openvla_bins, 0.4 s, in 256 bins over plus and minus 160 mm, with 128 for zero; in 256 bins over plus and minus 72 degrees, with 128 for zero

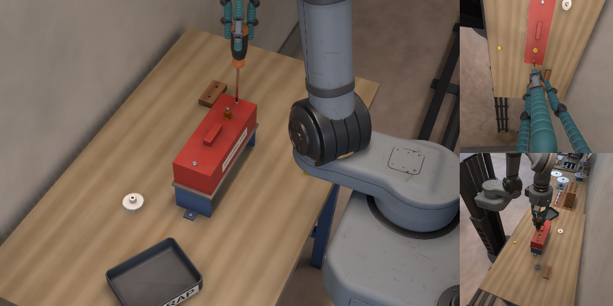R 17 -226 1210, -1 67 74, -90 32 -30, 31. Base. Camera 1059, 0 -67 -74

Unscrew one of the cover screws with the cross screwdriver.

130 128 131 128 80 74 39 128 128 128
